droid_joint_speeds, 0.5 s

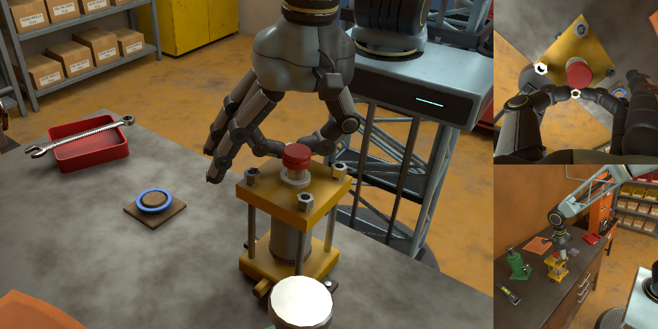R joints -7 12 5 118 -5 48 60, 593 93 1069, 5 -4 -100, 71 -70 6, 11, tips 0 -19 157, 30 98 175, 0 15 159, -30 98 176. Torso joints 491. Base. Camera 1010 342 1398, -65 -49 -58, -61 79 0

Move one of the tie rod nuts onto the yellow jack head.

[-0.01, 0.03, -0.01, 0.01, -0.01, -0.03, 0.04, 1.00, 0.000, 0.000, 0.000, 0.000, -0.005, 0.002, 0.000, 0.000, 0.000, 0.000, -0.003, 0.001, 0.000, 0.000, 0.000, 0.000]
